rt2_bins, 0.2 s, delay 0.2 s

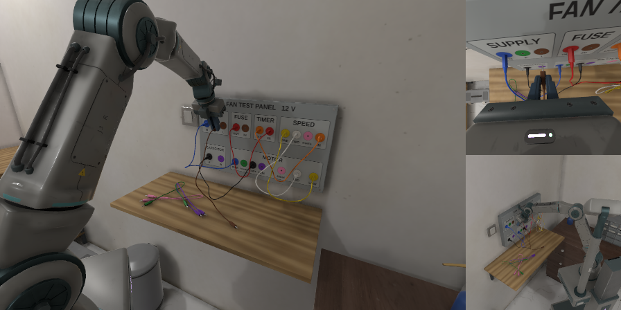R 522 461 306, 39 33 -86, 62 -78 -1, 10. Base. Camera 212 -313 487, 42 84 -34, 90 -44 2

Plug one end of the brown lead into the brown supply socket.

0 130 129 129 128 128 128 255 128 128 128
